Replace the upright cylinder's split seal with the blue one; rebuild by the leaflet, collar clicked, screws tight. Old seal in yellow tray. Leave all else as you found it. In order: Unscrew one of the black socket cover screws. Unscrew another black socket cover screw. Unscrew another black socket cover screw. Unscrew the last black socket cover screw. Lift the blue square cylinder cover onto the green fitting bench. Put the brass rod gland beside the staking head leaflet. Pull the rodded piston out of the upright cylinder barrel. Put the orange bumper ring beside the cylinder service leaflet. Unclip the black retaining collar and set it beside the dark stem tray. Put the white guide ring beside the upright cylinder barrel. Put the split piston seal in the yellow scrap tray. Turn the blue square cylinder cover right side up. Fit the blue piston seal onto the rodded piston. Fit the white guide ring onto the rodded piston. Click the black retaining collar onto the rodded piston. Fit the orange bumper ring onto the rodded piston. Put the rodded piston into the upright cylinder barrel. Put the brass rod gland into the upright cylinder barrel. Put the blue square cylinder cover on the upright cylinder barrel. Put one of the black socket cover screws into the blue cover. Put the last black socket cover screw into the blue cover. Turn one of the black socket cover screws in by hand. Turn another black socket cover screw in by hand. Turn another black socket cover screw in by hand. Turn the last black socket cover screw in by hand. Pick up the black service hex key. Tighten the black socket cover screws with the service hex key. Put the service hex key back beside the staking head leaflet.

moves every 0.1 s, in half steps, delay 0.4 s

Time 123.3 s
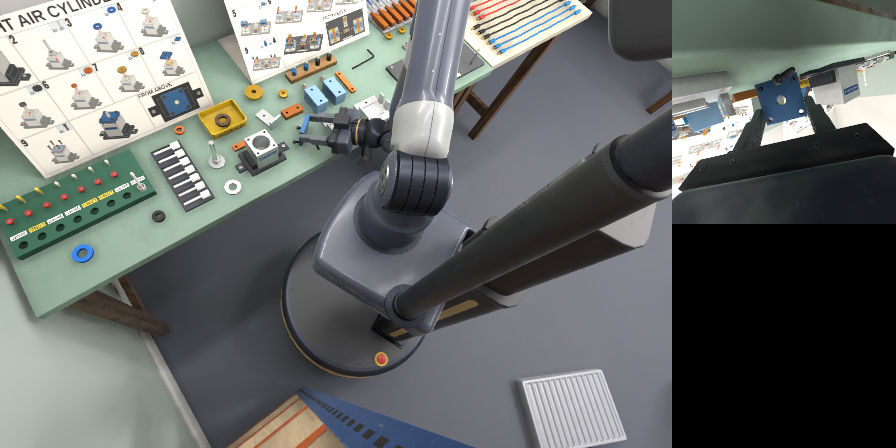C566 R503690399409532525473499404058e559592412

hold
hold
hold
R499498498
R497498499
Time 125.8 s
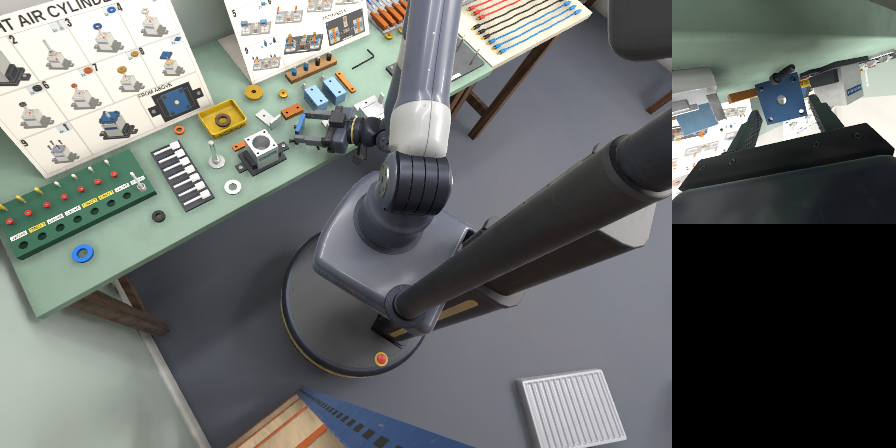C566 R500690400409532525473500404070e554592412

hold
hold
hold
hold
hold
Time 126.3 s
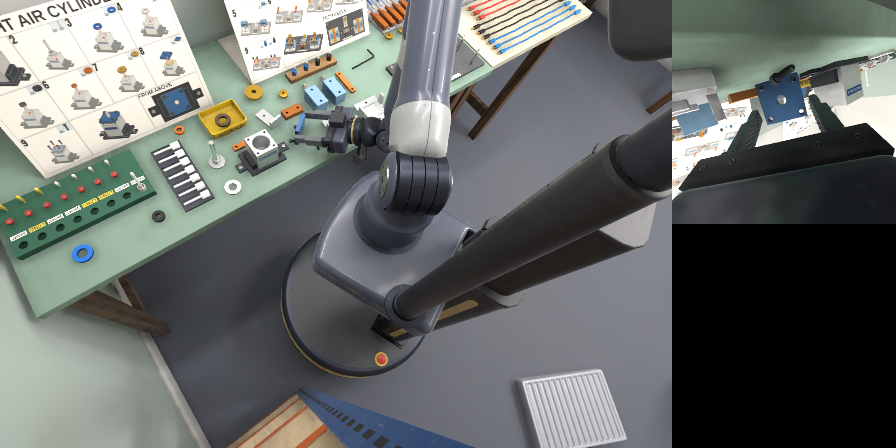C566 R500690400409532525473500404070e554592412

hold
hold
hold
hold
hold
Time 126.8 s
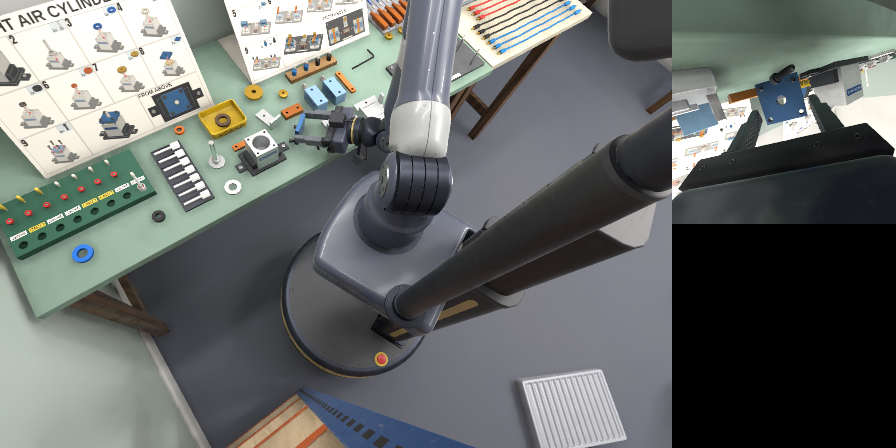C566 R500690400409532525473500404070e554592412

hold
hold
hold
hold
hold
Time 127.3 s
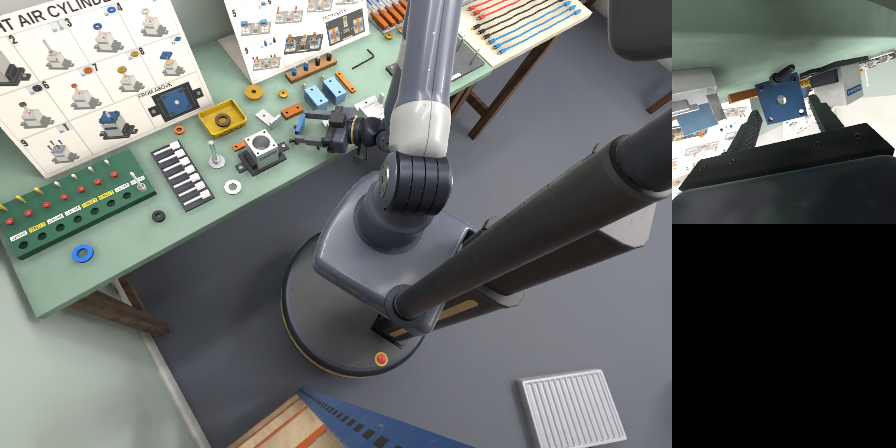C566 R500690400409532525473500404070e554592412

hold
R499496498500500496506
R499492498499500491500
R500486500496500483500
R500482500494500476500
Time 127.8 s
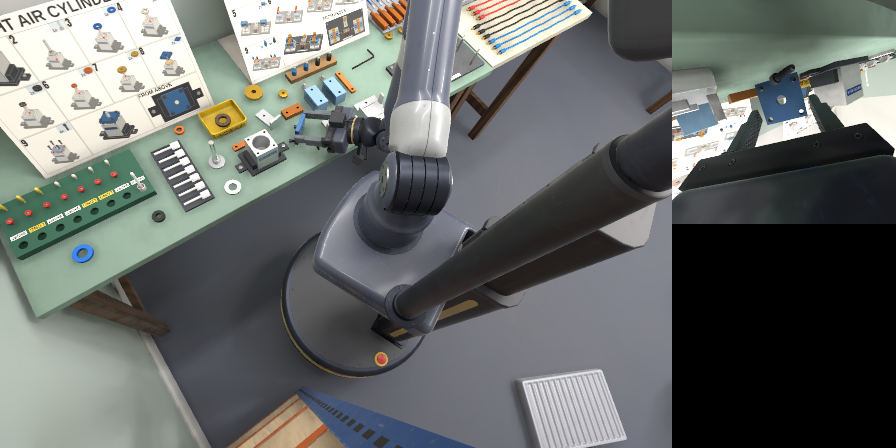C566 R500690400409532525473500404070e554592412

R499480498492500469500
R499480498490500466500
R499484498490498466500
R499488498492496465500
R499490498494494466500
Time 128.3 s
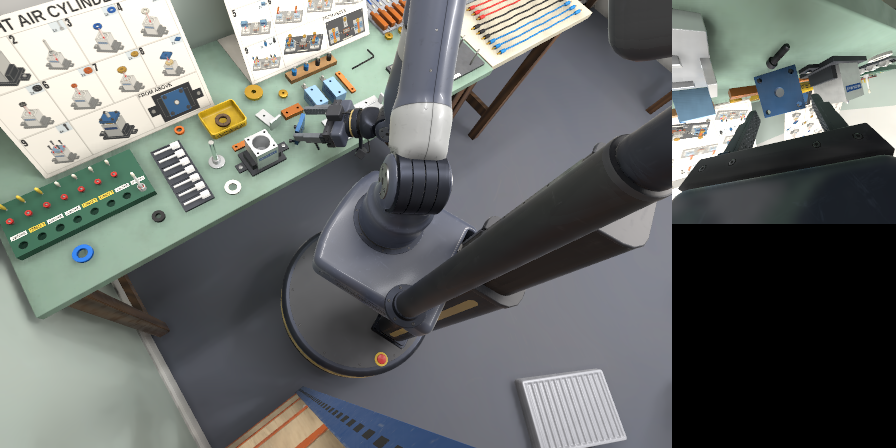C566 R500687400416549523474500404076e549575399

R499492498494492466500
R500494500494490466500
R500494500494488466500
R500494500494488466500
R498494501494490466500
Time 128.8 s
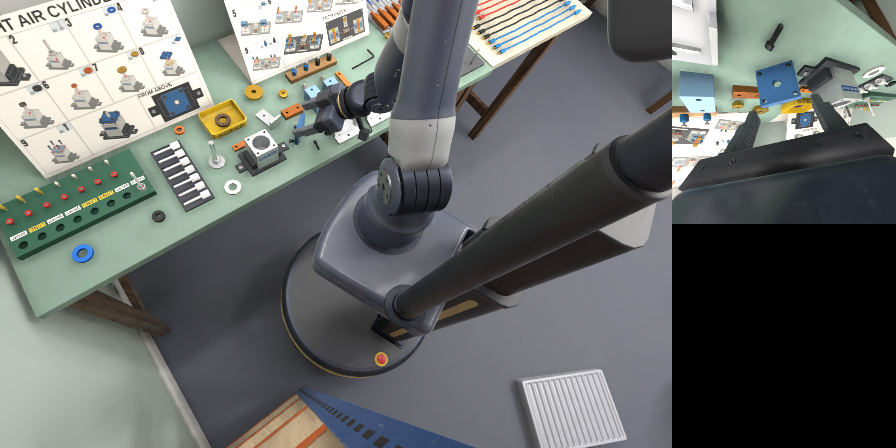C566 R500684399435574515478501402076e542557374

R497496499493492467500
R499498498493492467500
R502500499494496466500
R502500499493500464500
R502500499493502464500
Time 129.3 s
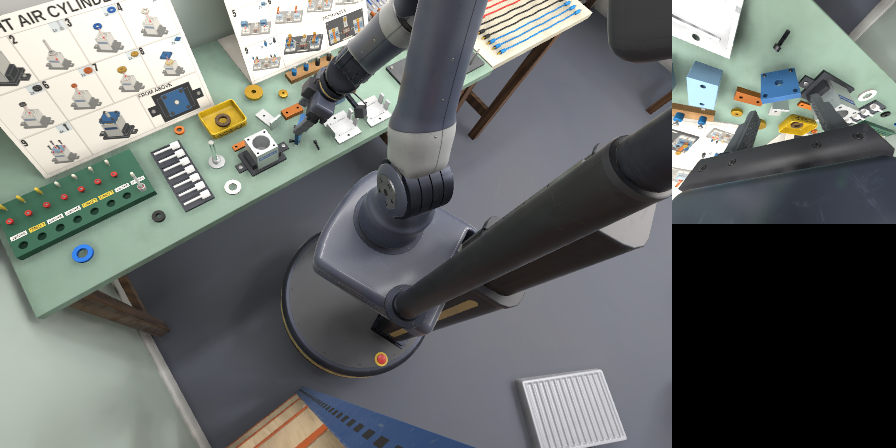C566 R499682399460592506489501401076e539553362

R503502501493506464500
R501502502494508466500
R500502500494508466500
R500504500494510466500
R500504500494512466500
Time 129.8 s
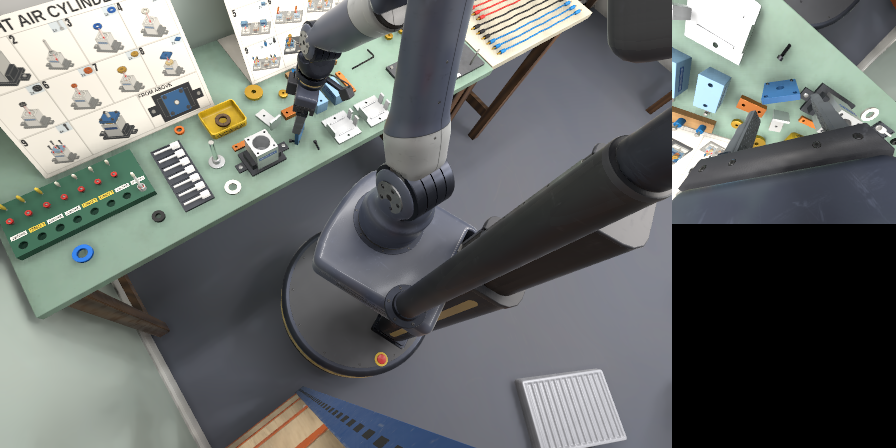C566 R499682399492600500489499401076e532554361

R500504500494510466500
R500506500494508466500
R500506500494508466500
R500506500494508466500
R502508499493504467500
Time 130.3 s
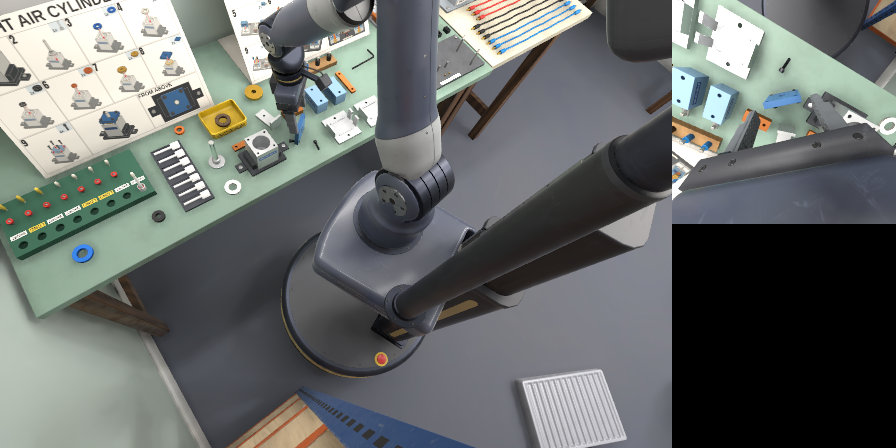C566 R499683400524597494480499402076e521559366

R502508499491502468500
R502510499492500469500
R502512499493500471500
R502510499494500480500
R500506500497500488500
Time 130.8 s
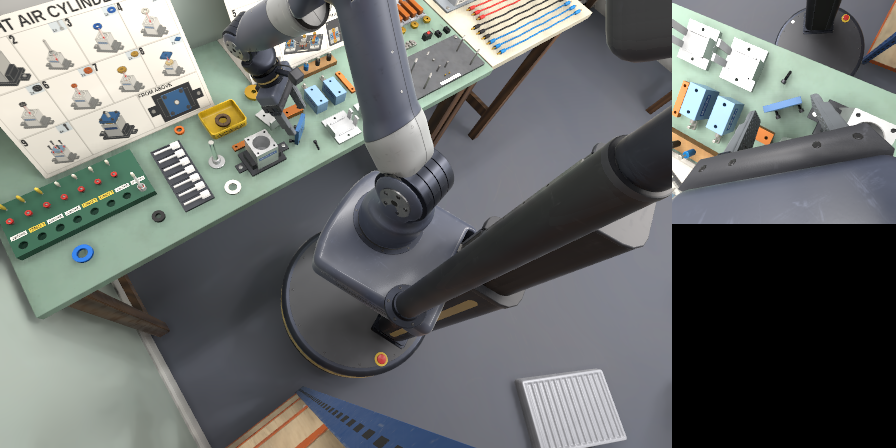C566 R498685400553584486475500403076e507569373

hold
R502500499499500498500
hold
hold
hold
